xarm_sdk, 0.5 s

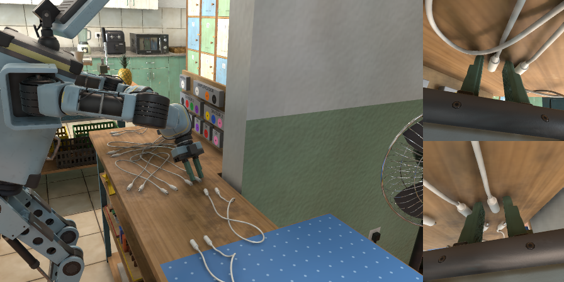R 534 -322 16, 14 -55 -82, 97 24 0, 28. L 603 152 16, 41 40 -82, -71 71 0, 28. Base. Camera 72 -1336 568, 43 84 -35, 89 -45 3
right.set_servo_cartesian([533.8, -322.4, 16.2, 179.7, 34.7, 103.8])
right.set_gripper_position(213)
left.set_servo_cartesian([602.5, 152.0, 16.4, -179.8, 35.1, -135.0])
left.set_gripper_position(216)
base.move(0.0, 0.0, 0.0)

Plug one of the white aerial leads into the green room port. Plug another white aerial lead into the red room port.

right.set_servo_cartesian([533.7, -322.5, 15.5, 179.7, 34.7, 103.8])
right.set_gripper_position(0)
left.set_servo_cartesian([602.5, 151.8, 16.5, -179.7, 35.1, -135.0])
left.set_gripper_position(0)
base.move(-0.1, -0.2, 0.0)
